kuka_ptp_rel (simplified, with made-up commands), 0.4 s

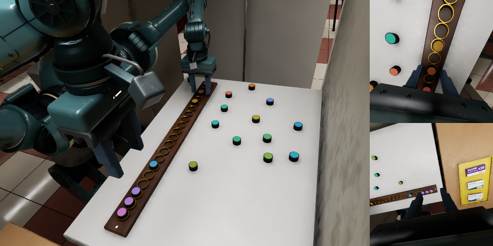R joints 154 48 -125 87 -51 109 -148, 400 -311 280, 0 0 -100, 0 -100 0, 44. L joints 132 64 -120 140 108 -82 -20, 288 225 37, 0 0 -100, -100 0 0, 44. Torso joints 249. Base. Camera 607 -492 532, -38 67 -63, 91 40 -12

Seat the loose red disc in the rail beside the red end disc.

R: PTP_REL {A1 -0.02, A2 -0.12, A3 0.03, A4 -0.23, A5 0.04, A6 0.11, A7 -0.09}
L: PTP_REL {A1 1.30, A2 -1.71, A3 -0.28, A4 -9.04, A5 2.46, A6 -2.30, A7 -7.59}
SET_torso({t1 -1.0})
